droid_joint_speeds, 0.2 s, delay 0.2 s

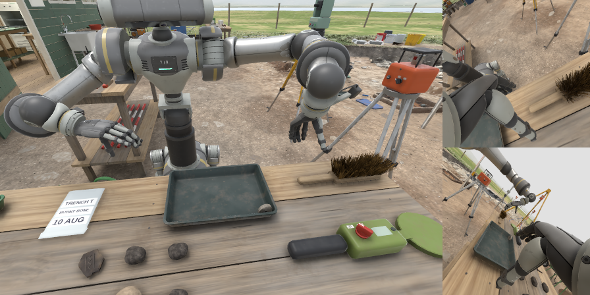R joints 51 54 -30 120 -74 59 143, 512 -101 1033, 8 46 -88, 15 87 47, 81, tips 13 -10 103, 18 89 104, 3 90 105, -11 90 102, -24 88 86. L joints 127 63 -114 90 -80 107 35, 547 427 1025, 28 24 -93, 95 8 31, 81, tips 12 10 103, 18 -89 104, 3 -89 105, -11 -90 102, -24 -88 86. Torso joints 214. Camera 982 104 1348, -80 11 -58, 13 99 0

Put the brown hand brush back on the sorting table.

done
